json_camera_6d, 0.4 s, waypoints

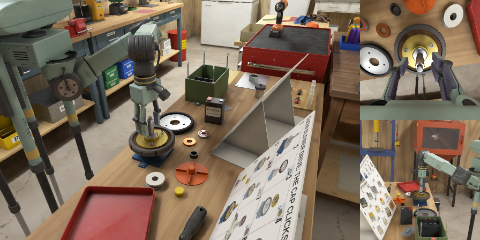R -97 14 835, 2 85 53, -61 43 -67, 56. Base. Camera 570, -2 -85 -53
{"arm": {"position": [-0.097, 0.014, 0.835], "rotation": [0.791, 0.308, -0.529, -0.612, 0.427, -0.666], "gripper": 0.056}, "base": [0.000, 0.000, 0.000]}

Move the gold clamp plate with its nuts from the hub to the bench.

{"arm": {"position": [-0.097, 0.042, 0.852], "rotation": [0.790, 0.308, -0.530, -0.613, 0.425, -0.666], "gripper": 0.056}, "base": [0.000, 0.000, 0.000]}
